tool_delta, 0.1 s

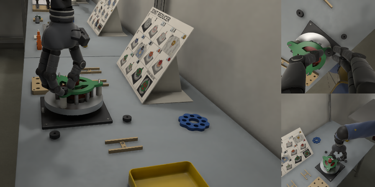R -186 332 760, 0 100 1, -58 0 -82, 27, tips 0 -26 177, 15 24 178, -15 24 178. Base. Camera 450, 3 41 91, 100 -8 0

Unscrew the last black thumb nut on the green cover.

R501500500500500547500t500501500i500500500m500500500 B500500500
